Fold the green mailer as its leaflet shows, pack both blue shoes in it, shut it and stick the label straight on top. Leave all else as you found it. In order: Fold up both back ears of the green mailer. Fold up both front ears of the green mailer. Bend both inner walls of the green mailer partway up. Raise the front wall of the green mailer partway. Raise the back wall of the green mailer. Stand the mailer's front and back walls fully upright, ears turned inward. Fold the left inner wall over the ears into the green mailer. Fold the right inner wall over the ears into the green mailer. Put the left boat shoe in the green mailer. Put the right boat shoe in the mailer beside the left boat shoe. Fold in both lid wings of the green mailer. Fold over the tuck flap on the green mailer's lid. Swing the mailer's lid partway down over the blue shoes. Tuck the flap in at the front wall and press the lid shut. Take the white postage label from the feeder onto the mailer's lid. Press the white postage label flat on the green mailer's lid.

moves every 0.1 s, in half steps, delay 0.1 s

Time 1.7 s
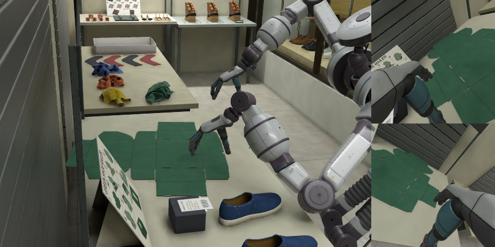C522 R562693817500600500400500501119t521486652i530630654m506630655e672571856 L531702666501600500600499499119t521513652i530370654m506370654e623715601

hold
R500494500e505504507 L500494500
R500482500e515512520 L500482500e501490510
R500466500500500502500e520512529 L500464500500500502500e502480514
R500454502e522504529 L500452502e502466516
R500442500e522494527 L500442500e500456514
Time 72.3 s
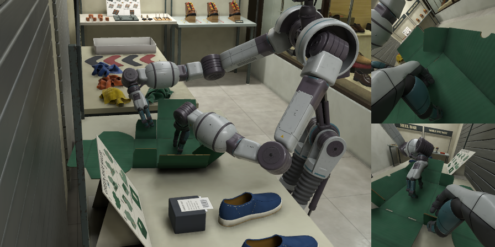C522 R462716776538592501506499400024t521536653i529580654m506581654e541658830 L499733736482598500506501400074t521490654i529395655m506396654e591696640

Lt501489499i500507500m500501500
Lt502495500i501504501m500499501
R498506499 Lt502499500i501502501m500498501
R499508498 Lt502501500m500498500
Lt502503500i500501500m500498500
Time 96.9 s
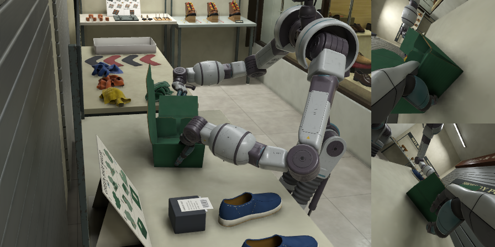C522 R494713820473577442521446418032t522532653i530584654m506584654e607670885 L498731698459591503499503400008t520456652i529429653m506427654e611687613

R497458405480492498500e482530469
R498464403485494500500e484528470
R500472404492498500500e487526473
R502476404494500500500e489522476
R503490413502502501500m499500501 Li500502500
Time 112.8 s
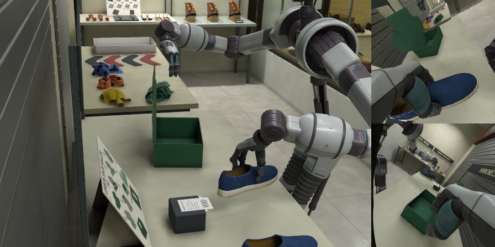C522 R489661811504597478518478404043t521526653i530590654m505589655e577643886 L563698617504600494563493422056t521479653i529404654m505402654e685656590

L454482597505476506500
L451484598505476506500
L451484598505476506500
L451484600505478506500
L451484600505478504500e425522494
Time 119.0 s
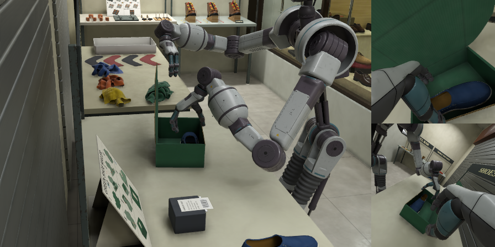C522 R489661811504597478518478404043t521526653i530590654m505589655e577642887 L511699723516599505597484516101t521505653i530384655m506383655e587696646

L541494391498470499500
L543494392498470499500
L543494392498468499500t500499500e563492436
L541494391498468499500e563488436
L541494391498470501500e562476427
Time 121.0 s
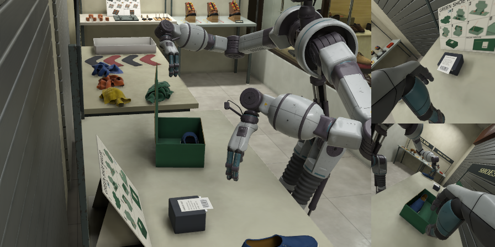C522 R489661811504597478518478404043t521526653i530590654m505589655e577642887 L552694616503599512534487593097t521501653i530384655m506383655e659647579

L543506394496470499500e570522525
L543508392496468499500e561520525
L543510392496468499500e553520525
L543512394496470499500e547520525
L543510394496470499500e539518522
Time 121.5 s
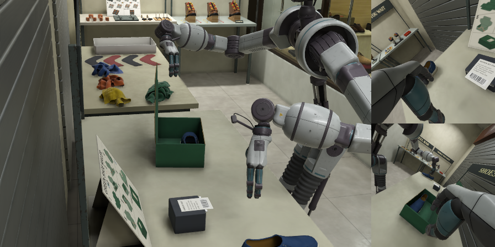C522 R489661811504597478518478404043t521526653i530590654m505589655e577642887 L563696588500599512508488599097t521501653i530384655m506383655e676652585

L543510394496470499500e530514519
L543514394496470499500e524512516
L541514393496470499500e517508512
L543516394496468499500e512508510
L542516396496468499500e508510509
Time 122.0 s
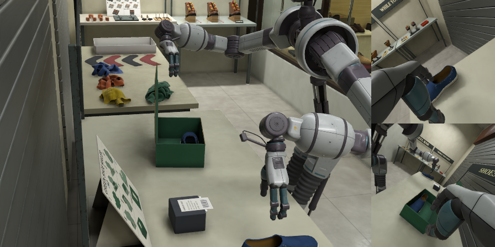C522 R489661811504597478518478404043t521526653i530590654m505589655e577642887 L574698560498599510481490598097t521501653i530384655m506383655e684655590

L540520403498472499500e503506505
L531538426499482498500
L518544453
L508534481
L501512496
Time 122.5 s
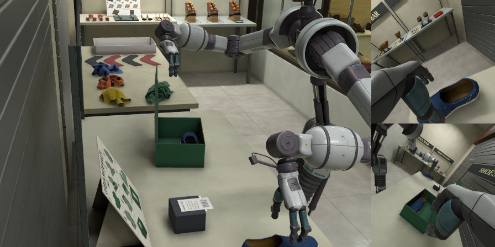C522 R489661811504597478518478404043t521526653i530590654m505589655e577642887 L582705541497600509465491593097t521501653i530384655m506383655e686657591

hold
hold
hold
hold
L500502500
L500502500
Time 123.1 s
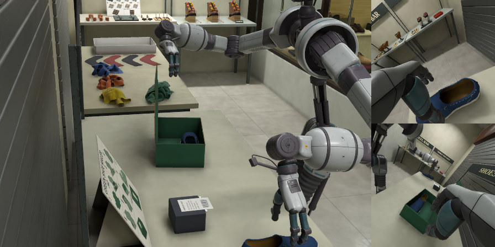C522 R489661811504597478518478404043t521526653i530590654m505589655e577642887 L582706541497600508465491593097t521501653i530384655m506383655e686657591

L500502500
hold
hold
L499518502500502500500t500498500
L501536504500504500500t500494500i500503500m500504500
L501548504500504500500t500493500i500504500m500505500
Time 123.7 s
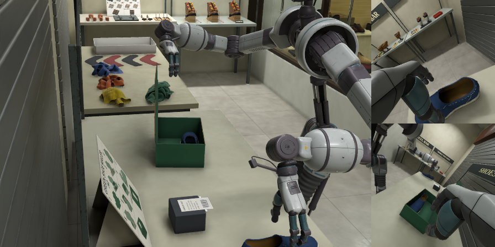C522 R489661811504597478518478404043t521526653i530590654m505589655e577642887 L582709541497600508466491593096t522500653i530384655m506384655e686657592

L501546504t500494500i500504500m500505500e506506506
L499546504t500494500i500504500m500505500
L500544500t500494500i500504500m500505500
L500544500t500495500i500504500m500505500
L500540500t500495500i500504500m500505500
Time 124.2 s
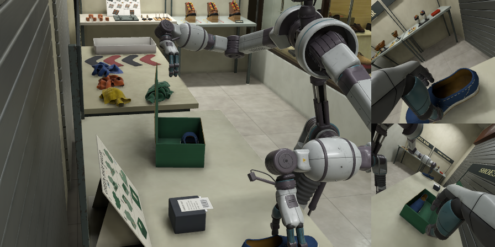C522 R489661811504597478518478404043t521526653i530590654m505589655e577642887 L582721542498600508467491594078t522490653i530390655m506392655e686660593

L500526500t500495500i500504500m500505500
Lt500500501i500504500m500505500
Li500505500m500505500
Li500505500m500505500
Lt500501500i500505500m500500499
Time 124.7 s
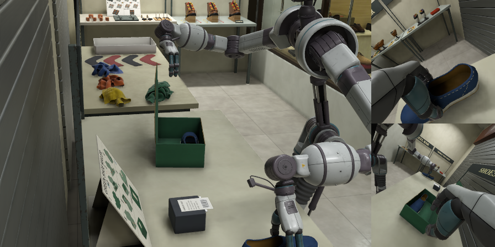C522 R489661811504597478518478404043t521526653i530590654m505589655e577642887 L582725542497600508467491594071t522489654i530397655m506399655e686662594

Lt500502500i500505500m500499500
Li500505500
Lt500494500i500503500m500503500
Lt501479499i500510499m500508499
Lt502466495i500518497m500512498
Lt502465494i500521496
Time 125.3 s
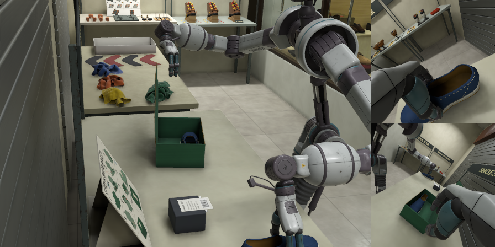C522 R489661811504597478518478404043t521526653i530590654m505589655e577642887 L582725542497600508467491594067t521489654i530401655m506401654e686662594

L500500500t502465493i500524495m500514497
Lt503466493i500525495m500515497
Lt503467494
hold
hold
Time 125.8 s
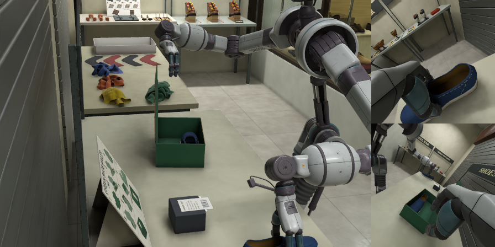C522 R489661811504597478518478404043t521526653i530590654m505589655e577642887 L582725542497600508467491594058t521483653i530405654m505404654e686662594

hold
hold
L500498500
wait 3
L500464500
L500428500e507480490
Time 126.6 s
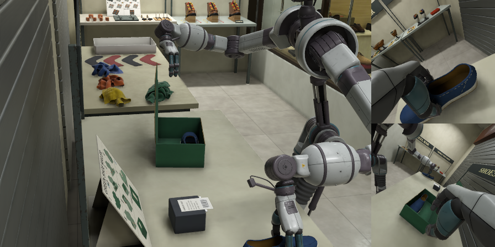C522 R489661811504597478518478404043t521526653i530590654m505589655e577642887 L582725542497600508467491594055t521482653i531406654m505406654e686662594

L498402506500502500500e507470483
L495398515498504499500e507470483
L481408540496512499500t504469494i499520496m501510497
L469428568494520498500
L461456588492526500500e495482488
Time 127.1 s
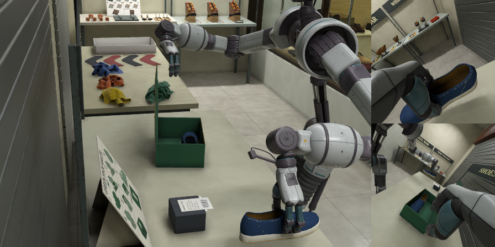C522 R489661811504597478518478404043t521526653i530590654m505589655e577642887 L579701547497600506473493596055t521482653i531406654m506406654e687656591

L455476599492528500500e491484487
L454488603492530500500e484484485
L454490603492530500500e479482481
L456490604492530500500e471480479
L454488603492530500500e460476473
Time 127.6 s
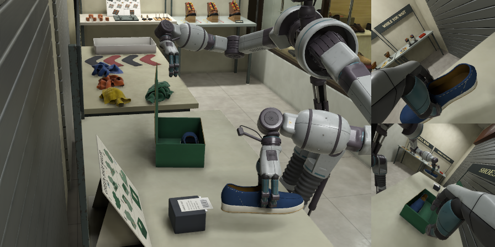C522 R489661811504597478518478404043t521526653i530590654m505589655e577642887 L568696573499600497498503600055t521482653i531406654m506406654e684652588

L455490606492530500500e454476471
L455490606493530502500e447470469
L454488603495530503500e437466468
L455490601496530501500e424464467
L458490590496526501500e425468471
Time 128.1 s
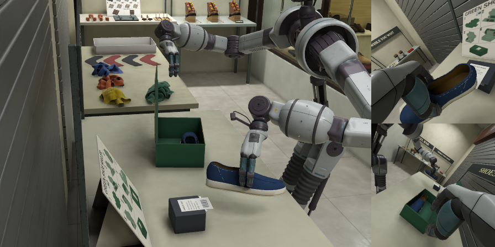C522 R489661811504598478518478404043t521526653i530590654m505589655e577642887 L557694599496599490524511596055t521482653i531406654m506406654e671644580

L464492577498522501500e427460473
L468492570499520502500e434472482
L466492563499520502500t505469494i498520496e451524504
L462492557499518502500e467576526
L460494557499518502500e471600541
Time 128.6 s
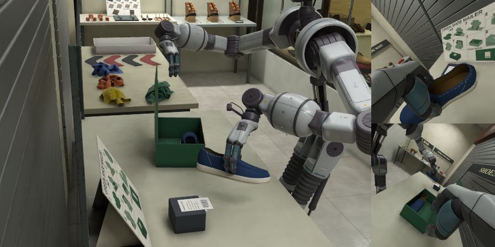C522 R489661811504598478518478404043t521526653i530590654m505589655e577642887 L548691618493599487542515589055t522482653i530406654m506406654e652639575

L455492566499520502500e458592542
L448492580498524501500
L444490589497528503500
L444490596497528503500
L451492598499528502500
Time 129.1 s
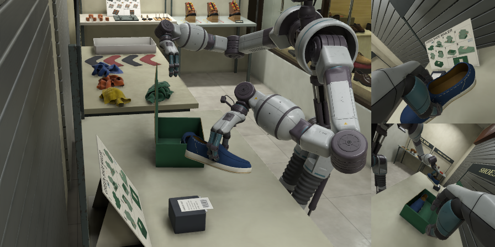C522 R489661811504598478518478404043t521526653i530590654m505589655e577642887 L535689637489598486560518578055t523482653i529406654m506406654e639661585

L457492602499530502500t502469494e430550546
L462490604499530502500e432540544
L468492605499530502500e435538547
L474494607499530502500e440538547
L478496608499532502500e444536548
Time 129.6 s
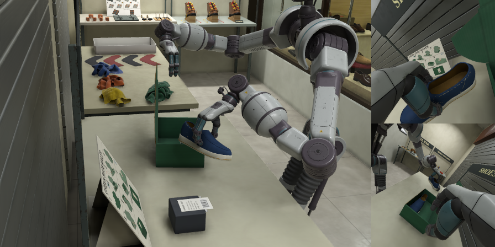C522 R489661811504598478518478404043t521526653i530590654m505589655e577642886 L524688664485598487578520560055t523482653i529406654m506406654e620675598

L476494608502532501500e441532549
L470494606502532501500t501469494e441526551
L465498602502530499500e440522553
L459500600502530499500e439518555
L455500599502530499500e439516555
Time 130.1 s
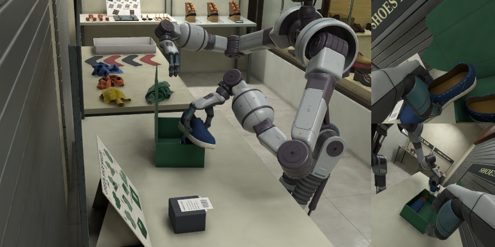C522 R489661811504598478518478404043t521526653i530590654m505589655e577642887 L516687692482598492591520536055t522482653i529407654m506406654e603683612

L455500601502530499500e441512555
L455498601502530499500e443508556
L455498599502530499500e444504554
L456506597502528499500e447506557
L455512599502522499500e449508564
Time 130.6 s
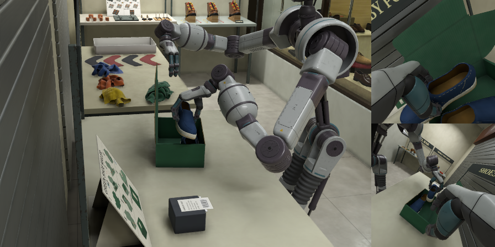C522 R489661811504598478518478404043t521526653i530590654m505589655e577642886 L504687719483598497598518510055t522482653i529407654m506406654e587685627

L456516589502514501500e457510564
L463520574e469510560
L475518547e483510541
L490508520e495504517
hold
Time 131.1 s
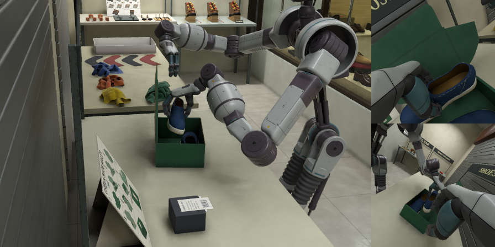C522 R489661812504597478518478404043t521526653i530590654m505589655e577642887 L495691738483598499598517502055t522482653i529407654m506406654e576687642

hold
hold
hold
hold
L498500499
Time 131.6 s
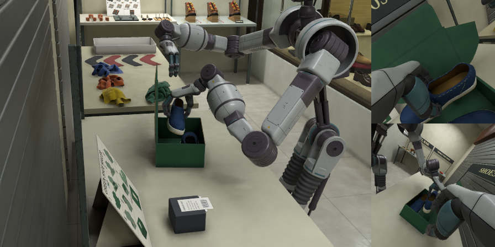C522 R489661811504597478518478404043t521526653i530590654m505589655e577642887 L496691737482598499598518502055t522482653i529407654m506406654e577687642

hold
Lt501469494i501520496
L500500500
hold
L500506500
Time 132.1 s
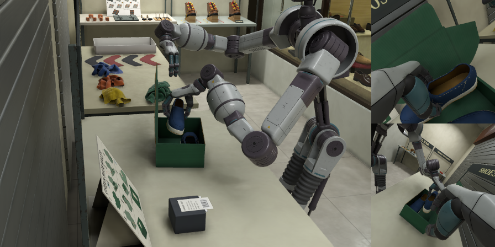C522 R489661811504597478518478404043t521526653i530590654m505589655e577642887 L495691737482598499598518502055t521482653i530407654m506406654e577687642

L493530496498500499500
L487556494496502501500
L484576491494502500500
L484580491494502500500e520510489
L485576493e517508491
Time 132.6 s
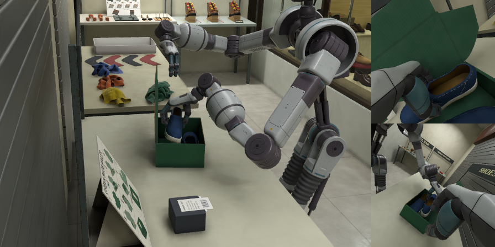C522 R489661811504597478518478404043t521526653i530590654m505589655e577642887 L493704736483598496598517501055t520482653i530407654m506406654e580689642

L490570497
L494564498500500500500
L496556501
L498540501t504469494
L500528500
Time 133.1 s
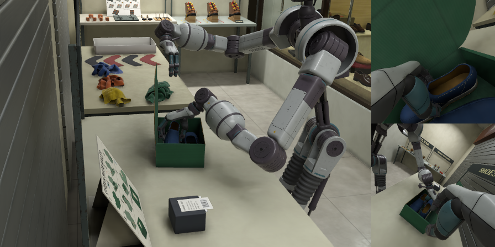C522 R489661811504597478518478404043t521526653i530590654m505589655e577642887 L490720735483598495599517500055t520482653i530407654m506406654e585692641

hold
L500502500
hold
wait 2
Lt504471494i500519496
Lt502486498i500509498m500505499
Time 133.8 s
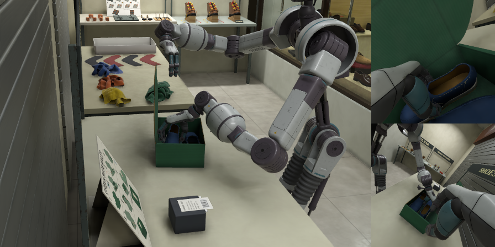C522 R489661811504597478518478404043t521526653i530590654m505589655e577642887 L490723735483598495598517500055t521482653i530407654m506406654e586693641

L500496500t499500500i499500500m500500501
Lt499500500i500499500m500499500
L500496500t499500500
L500496500t500499500i501500500m500499499
Lt500500499i500499500m500499500
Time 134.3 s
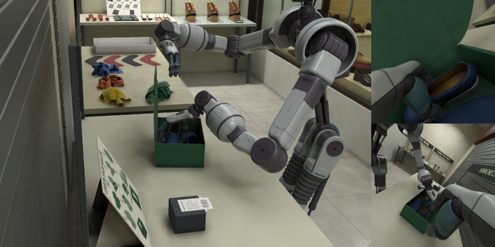C522 R489661811504597478518478404043t521526653i530590654m505589655e577642887 L490722735483598495598517500060t521485653i530405654m506404654e586693641

Lt500503500i500496500m500496500
L500500500m500495500
L500500500t500503500
R497498495500496500500 L500494500m500496500
R495494490500494500500 L500482500e489492497
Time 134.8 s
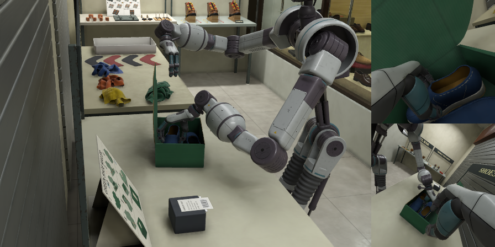C522 R489661811504597478518478404043t521526653i530590654m505589655e577642887 L490722735483598495598517500066t521487653i530401654m506400654e586693641

R492492485500494500500 L502460499e483486495
R491492483500494500500 L507438496m500499499e481484494
R489490480500490500500 L513420483t500499500m500501500e483480487
R488490478500490500500 L518410470498504499500i500499500m500502500e486474471
R486488477500490500500 L517414457498516499500t501498500e493462446
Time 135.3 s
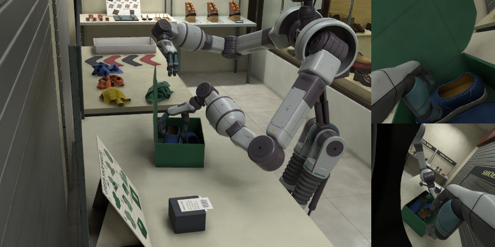C522 R487659808506597478524477406043t521526653i530590654m505589655e572643883 L492710734482598495598518500068t521488653i530401654m506398654e582690639

R489488476500490500500 L519430451501528498500e502454423
R487488475500488500500 L515448452501534496500t500498500e511450416
R487488475500488500500 L511460457501538496500e514448419
R486486477500490500500 L507466462501540498500e517446424
R487490479500490500500 L509470465501540496500e518446426
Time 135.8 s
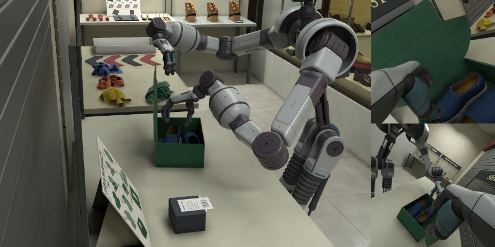C522 R484656801508597478533477409043t521526653i530590654m505589655e563642876 L496693723483598499596517477065t521485653i530400654m506400654e583679621

R489490482500490500500 L508470467503538497500e517444432
R489488482502488501500 L507468464503538497500
R490494484502488501500 L507470464503538497500
R489494488500490500500 L507470464501540496500
R490498491500490500500e481488486 L507470464501540496500
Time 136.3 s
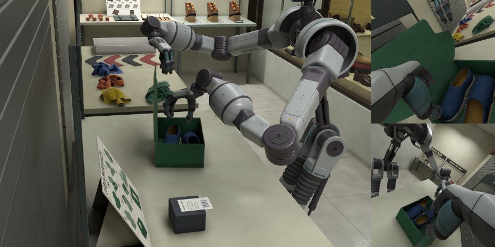C522 R481653797510597480542477412043t521526653i530590654m505589655e556641869 L498685715485599505583515446065t521485653i530400654m506400654e587664604

R491498495500490500500e482482490 L507470464503538497500
R491496495500490500500e484478491 L504468466503538497500
R492498493500490500500e484480491 L500470465503540497500
R492500493500488500500e484478491 L496468463502540499500
R493502496500488500500e484480491 L494472465503538497500
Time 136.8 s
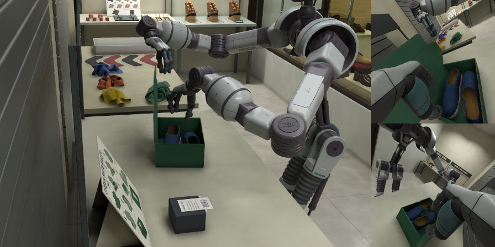C522 R478652795512597480550477417043t521526653i530590654m505589655e552637866 L500676706490599510559514420065t521485653i530400654m506400654e590651594

R492498498500490500500e486480492 L490468465503538497500
R492500498502490501500e486480492 L488468465503538497500
R492502498500490500500e484480491 L485470466502538499500
R492500498500488500500e484480491 L481470465502540499500
R492498498500490500500e485480489 L475468465502540499500
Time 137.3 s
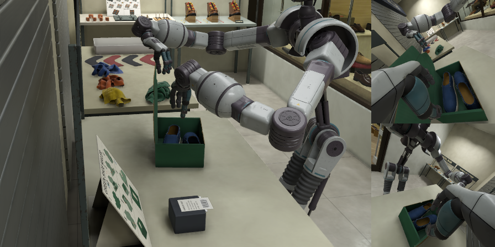C522 R477653794514597482558477422043t521526653i530590654m505589655e548632864 L499668698495599515528516405065t521485653i530400654m506400654e587645593

R492502498500490500500e486480490 L471470466502538499500
R492500498500490500500e486480490 L466470467502538499500
R492502500500488500500e485480487 L464470466502538499500
R492502498500488500500e485482487 L464468468502538499500
R492498500500490500500e486480490 L462468467502538499500
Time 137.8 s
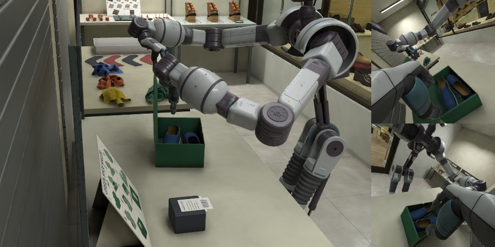C522 R475653793516597483566477428043t521526653i530590654m505589655e544627861 L492660689501598519494519402065t521485653i530400654m506400654e576643599

R494502498502490501500e487482488 L464474468501538498500
R492500498502490501500e487480488 L464476472501538498500
R492500498500488500500e488478486 L468480482501540498500
R492502498500490500500e487482488 L469492491499540498500e439468548
R492502498500490500500e487482488 L470496497498538499500e444450541
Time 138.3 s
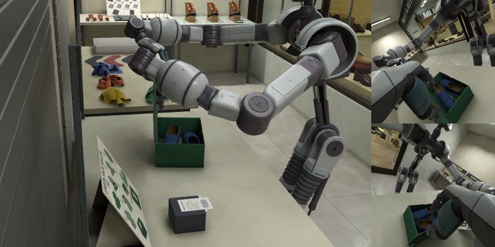C522 R473653793517597485573477435043t521526653i530590654m505589655e541622858 L483653682509597521461523411065t521485653i530400654m506400654e561638610

R492500500500490500500e488480486 L471498500498538501500e447436538
R494500500500488500500e488480486 L472500502498538501500e448432541
R494500498500488500500 L474502504498538499500e449434545
R494504498500490500500e489478488 L475506505498536499500e453436544
R492502498500492500500e490468493 L475502505498534501500e458420542
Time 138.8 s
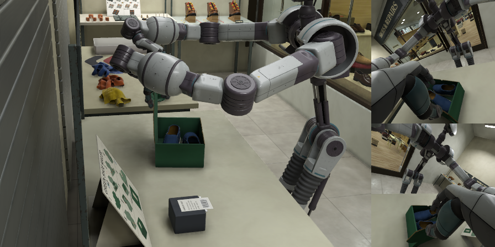C522 R471653793519597486579477443043t521526653i530590654m505589655e537617854 L477653681516597517433523430065t521485653i530400654m506400654e548624621

R494498498501494502500e494472494 L482500503498524501500e470430529
Le488464513
hold
hold
hold
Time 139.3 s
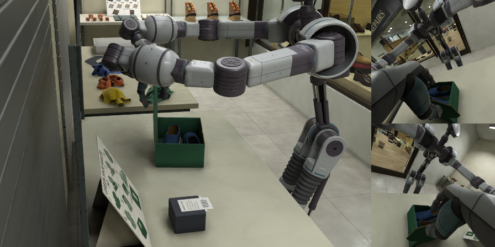C522 R470654792519597487581478446043t521526653i530590654m505589655e536613852 L473653682518597513422523442065t521485653i530400654m506400654e542612627

hold
hold
R499500502
hold
hold
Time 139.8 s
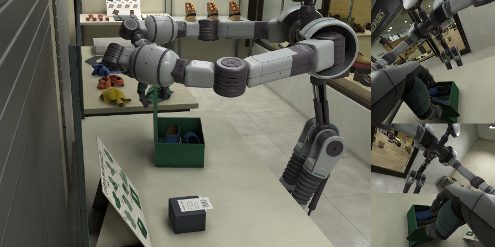C522 R470654792518597488581478446043t521526653i530590654m505589655e536613853 L473653682518597513422522442065t521485653i530400654m506400654e542611627

R500500500
hold
R500508500e499496502 L499508502t500497500i500502500m500502500
R500530500501502498500e501492504 L499530502500498500500t500494500i500506500m500505500e499492498
R500554500501504498500e502504507 L499554502500496500500t500491500i500509500m500508500e501500496
R500570500498506499500e505520506 L498568499500496500500t500496500i500505500m500504500e503516497
